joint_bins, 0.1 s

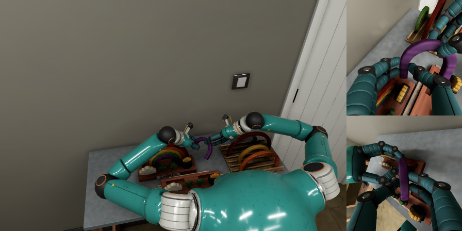R joints 69 54 -42 130 -108 64 -21, 411 0 187, 30 67 -68, 39 -74 -55, 14, tips 0 -16 146, 12 15 147, -12 15 147. L joints 56 57 -32 127 -109 67 -80, 447 61 158, 37 -62 -69, -87 -48 -4, 12, tips 0 14 145, 12 -14 146, -12 -15 146. Torso joints 473. Base. Camera -372 332 1016, 76 -16 -63, -21 -98 -1

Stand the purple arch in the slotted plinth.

128 128 128 128 128 128 128 0 128 134 122 128 122 124 128 122 124 128 128 128 128 128 128 128 0 128 128 128 128 128 128 128 128 128 128 128 128 128
